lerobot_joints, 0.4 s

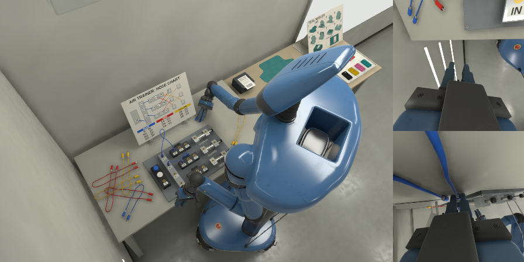R joints 27 29 46 42 -107 56, 507 -269 21, -12 78 -62, -99 -15 0, 11. L joints 6 -28 140 -23 -98 -52, 293 324 121, 18 41 -90, -60 -68 -43, 22. Torso joints 709. Base. Camera 19 703 1586, 25 -47 -85, -85 -52 4
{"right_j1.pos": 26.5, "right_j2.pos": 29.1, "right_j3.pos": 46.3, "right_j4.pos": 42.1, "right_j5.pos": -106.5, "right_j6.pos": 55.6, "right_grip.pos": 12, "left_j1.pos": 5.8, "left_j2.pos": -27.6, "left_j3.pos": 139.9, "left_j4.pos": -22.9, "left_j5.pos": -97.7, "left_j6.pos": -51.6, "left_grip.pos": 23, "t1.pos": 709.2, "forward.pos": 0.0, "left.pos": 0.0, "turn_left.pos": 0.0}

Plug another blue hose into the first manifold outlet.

{"right_j1.pos": 31.0, "right_j2.pos": 25.4, "right_j3.pos": 57.4, "right_j4.pos": 44.4, "right_j5.pos": -110.8, "right_j6.pos": 57.4, "right_grip.pos": 0, "left_j1.pos": 5.8, "left_j2.pos": -27.7, "left_j3.pos": 140.0, "left_j4.pos": -22.9, "left_j5.pos": -97.6, "left_j6.pos": -51.6, "left_grip.pos": 23, "t1.pos": 709.2, "forward.pos": 0.0, "left.pos": -0.2, "turn_left.pos": 0.0}
